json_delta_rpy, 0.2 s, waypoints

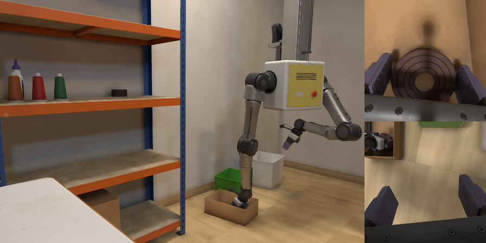R 182 -156 450, 39 33 -86, 64 -77 0, 94. L 232 203 39, 45 6 -89, 12 -99 0, 94. Base. Camera -1205 1269 871, 90 -41 -14, -42 -91 0

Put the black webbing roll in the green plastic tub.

{"right": {"position": {"x": -0.6, "y": 1.2, "z": 0.5}}, "left": {"position": {"x": -0.4, "y": 3.6, "z": 24.7}, "rotation": {"roll": -0.2, "pitch": -0.6, "yaw": -0.3}}, "base": {"forward": -0.2, "left": 0.5, "turn_left": 0.0}}
